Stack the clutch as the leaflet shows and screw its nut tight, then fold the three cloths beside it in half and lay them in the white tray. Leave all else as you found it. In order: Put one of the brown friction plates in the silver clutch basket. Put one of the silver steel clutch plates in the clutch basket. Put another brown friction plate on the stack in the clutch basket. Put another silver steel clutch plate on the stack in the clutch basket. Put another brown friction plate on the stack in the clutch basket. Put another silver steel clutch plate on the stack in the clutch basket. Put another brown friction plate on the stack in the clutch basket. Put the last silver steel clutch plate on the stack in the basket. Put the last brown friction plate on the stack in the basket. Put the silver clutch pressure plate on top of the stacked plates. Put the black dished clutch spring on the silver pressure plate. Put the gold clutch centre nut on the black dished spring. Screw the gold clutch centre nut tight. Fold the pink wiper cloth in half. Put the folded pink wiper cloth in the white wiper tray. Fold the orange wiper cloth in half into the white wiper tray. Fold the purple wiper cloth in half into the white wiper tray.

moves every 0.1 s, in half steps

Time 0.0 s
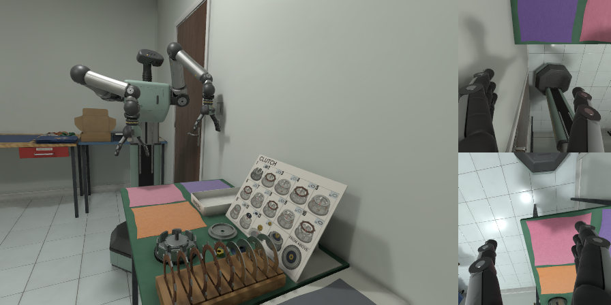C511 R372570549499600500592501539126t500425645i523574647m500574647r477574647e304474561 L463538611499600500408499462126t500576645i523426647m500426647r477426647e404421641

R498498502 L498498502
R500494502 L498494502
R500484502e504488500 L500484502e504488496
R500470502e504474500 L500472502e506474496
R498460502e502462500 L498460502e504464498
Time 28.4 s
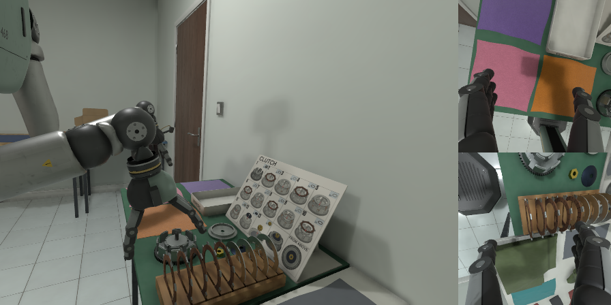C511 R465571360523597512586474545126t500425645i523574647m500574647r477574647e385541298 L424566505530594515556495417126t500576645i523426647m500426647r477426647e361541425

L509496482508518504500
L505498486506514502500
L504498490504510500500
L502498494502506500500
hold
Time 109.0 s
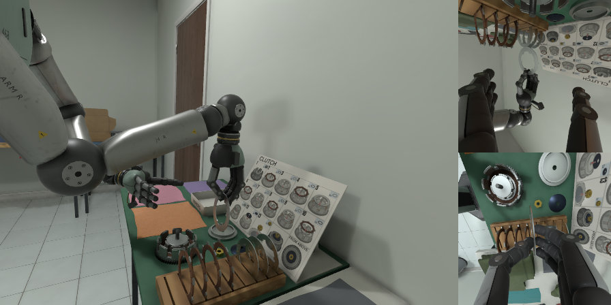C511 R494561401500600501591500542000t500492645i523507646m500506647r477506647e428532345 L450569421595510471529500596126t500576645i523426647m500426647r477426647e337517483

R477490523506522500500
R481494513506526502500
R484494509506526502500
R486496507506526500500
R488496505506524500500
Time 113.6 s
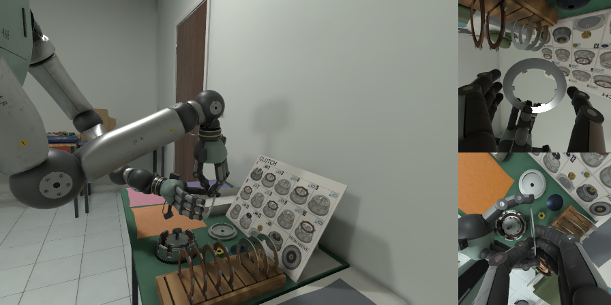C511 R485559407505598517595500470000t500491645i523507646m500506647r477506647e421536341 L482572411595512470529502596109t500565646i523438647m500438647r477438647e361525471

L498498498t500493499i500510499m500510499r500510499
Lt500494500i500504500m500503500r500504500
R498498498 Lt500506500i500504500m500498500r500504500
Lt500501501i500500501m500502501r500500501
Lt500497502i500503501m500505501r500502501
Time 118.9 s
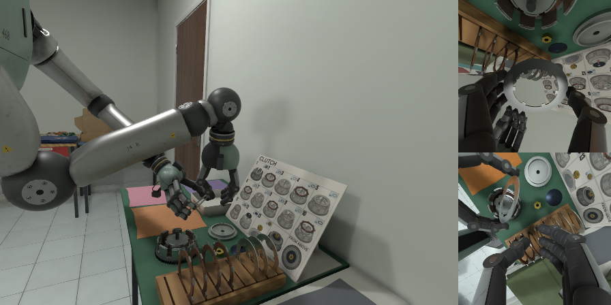C511 R491558391499598521600500504014t500483645i523515647m500515647r477514647e418537341 L474575413573562471537500593102t500563646i523448647m500443646r477447647e367510485

R505514472500482500500 L484508499511502529500
R503514474500482500500 L484506499511502529500
R499514472498482498500 L482508499513502529500
R490514468496482498500 L482508501513502529500
R482512467494484498500 L484506499513502529500
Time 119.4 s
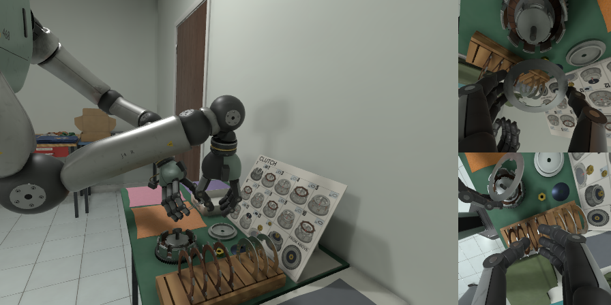C511 R490563383496598518598500521014t500483645i523515647m500515647r477514647e415538340 L469578413553582478538500592102t500563646i523448647m500443646r477447647e377505484

R474512467492484496500 L484506499515500529500
R470512465492484496500 L482508499515500529500
R468512464490484496500 L482510499513500529500
R464514466490484496500 L482510499513500529500
R462518468490484496500 L482512499513502529500
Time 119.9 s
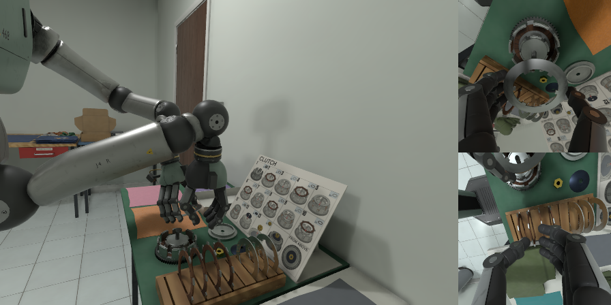C511 R482567374498600509593499536014t500483645i523515647m500515647r477514647e409541331 L464581414529595489539499592102t500563646i523448647m500443646r477447647e392502476

R464518466490486496500 L484514499513502529500
R464520468490488496500 L482520497513500529500e562474449
R467524472490488498500 L484526499513500527500e560468451
R473536477492490498500 L488548501511500521500e548478454
R485542487 L492566500507500514500e528498459
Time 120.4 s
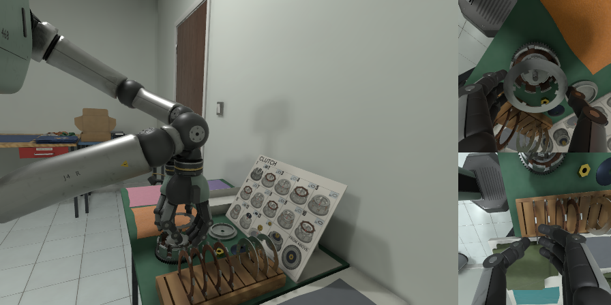C511 R474575366500600500589500546014t500483645i523515647m500515647r477514647e401543321 L460591414505600500540498592102t500563646i523448647m500443646r477447647e406497463

R492536496 L496560500
R496522500 L498538500
R496510500 L496518502
L496504500
hold
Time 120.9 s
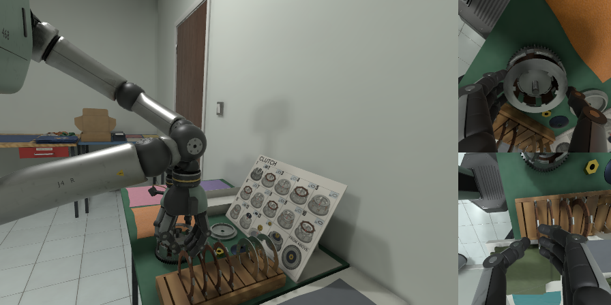C511 R474579366500600501589500546014t500483645i523515647m500515647r477514647e399543319 L460599414504600500540498592102t500563646i523448647m500443646r477447647e407499459

hold
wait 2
R498498502
R498498504
hold
hold
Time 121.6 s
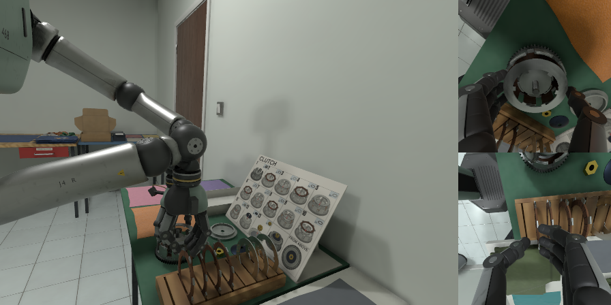C511 R474579367500600501589500546014t500483645i523515647m500515647r477514647e399543320 L460599414504600500540498592102t500563646i523448647m500443646r477447647e407499459

hold
L498500500
L498502500502500500500
L498502498
L498504498
L496504498
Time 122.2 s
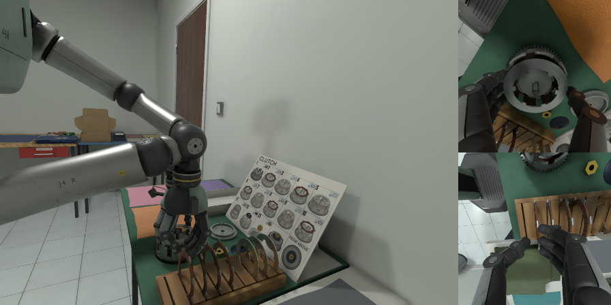C511 R474579367500600501589500546014t500483645i523515647m500515647r477514647e399543320 L460600414504600501540498592102t500563646i523448647m500443646r477447647e407500458

L496504500
L498502500
L498500500
L498500500
L498500500502500498500
hold
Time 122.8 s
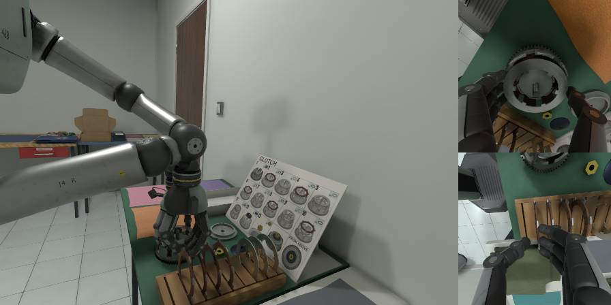C511 R474579367500600501589500546014t500483645i523515647m500515647r477514647e399543320 L460601414504600501540497592102t500563646i523447647m500443646r477447647e407500458

hold
Lt500495500i500502500m500504500r500502500
Lt500498500i500501500m500501500r500501500
Lt500501500i500499500m500499500r500499500
hold
Lt500501500i500499500m500499500r500499500
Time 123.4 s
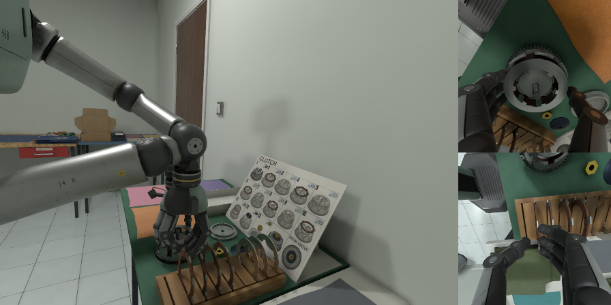C511 R474579367500600501589500546014t500483645i523515647m500515647r477514647e399543320 L460601414504600501540497592105t500564645i523447646m500442646r477446647e407500458

Lt500501500i500498500m500499500r500498500
Lt500503500i500496500m500497500r500496500
Lt500505500i500490500m500494500r500491500
Lt500506500i500483500m500492500r500489500
Lt500503500i500484499r500491500
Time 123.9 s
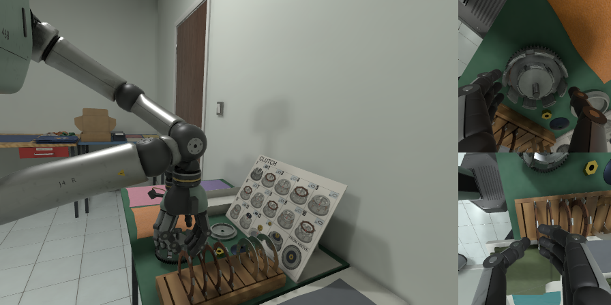C511 R474579367500600501589500546014t500483645i523515647m500515647r477514647e399543320 L460601414505600501540497592117t500569645i523434647m500435646r477436647e407500458

Li500493500
Lt500499500i500501500
hold
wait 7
R498500500 L498476500t500503500i500497500m500497500r500497500
R498502500498498500500 L496452500t500507500i500494500m500493500r500493500
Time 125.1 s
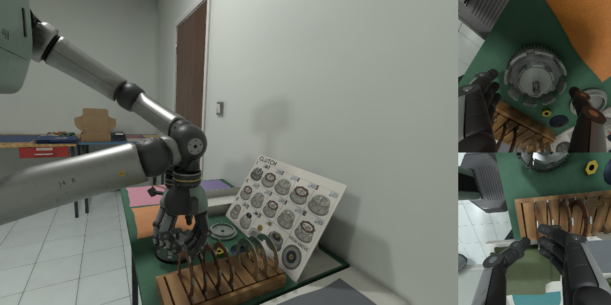C511 R474580367500600500589500546014t500483645i523515647m500515647r477514647e399543320 L460598414505600502540497592121t500570645i523431646m500431646r477431647e407499459

R498502500 L496432502498500496500t500506500i500494500m500495501
R500504498 L494424504496500492500m500496500e502452542
R500504500500500498500 L488436509491500484500e483456563
R498504500 L484454509487500475500e450486577
R498504500 L483468511482500469500e424514578
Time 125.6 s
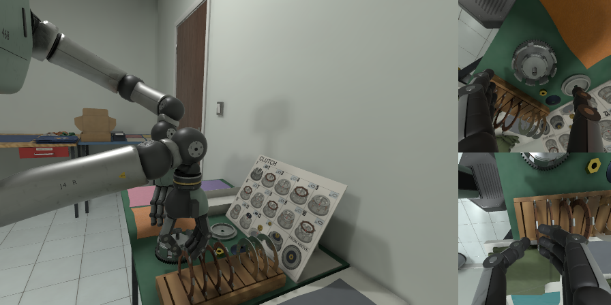C511 R474581366500600500588500547014t500483645i523515647m500515647r477514647e400544319 L458581415520598494539498592126t500576645i523426646m500426646r477426647e402491473

R498502500 L483476511482500469500e415518572
R498504500 L483482511484500469500
R498506500 L486482509484500467500
R498506498 L484486507482500469500
R498504498 L484486507484500469500
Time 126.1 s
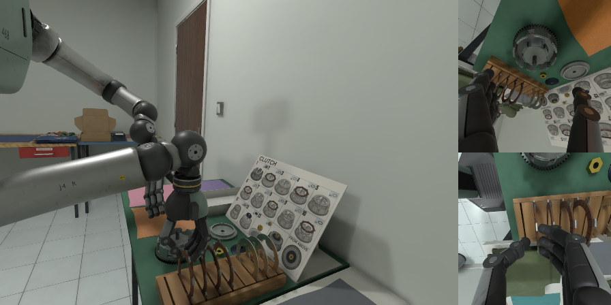C511 R474583367500600500588500547014t500483645i523515647m500515647r477514647e399543319 L455576418548586480539500592126t500576645i523426646m500426646r477426647e378495490

R498504498 L486486507484498467500
R498504498 L486486505484498467500
R500504498 L488486505486498467500
R500504498 L490486504486498465500
R500504498 L490488504486498465500
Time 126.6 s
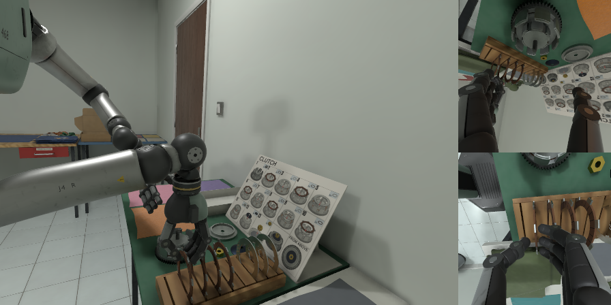C511 R474584367500600500588500547014t500483645i523515647m500515647r477514647e399543319 L452572419571564471537500593126t500576645i523426646m500426646r477426647e355499496

R498506498 L492488504486496465500
R498506498 L492490504486496465500
R500504498 L494492502488496467500
R500504498 L494492502488496467500
R500504498 L494494500488494465500
